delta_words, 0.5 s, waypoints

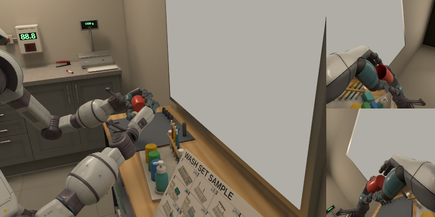R -130 474 1260, -18 -2 98, 90 -41 16, 78, tips 22 9 153, 34 107 155, 9 108 155. L -143 476 1327, 17 -1 -99, -89 42 -16, 52, tips 22 -21 153, 34 -94 155, 9 -93 154. Base. Camera 762, -2 36 93, 100 5 0

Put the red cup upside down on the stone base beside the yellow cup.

R right 0 tipaway 0 close 10t500505500i500496500m500494500 L right 0 close 15t501486498i499507499m500508498 B500500500
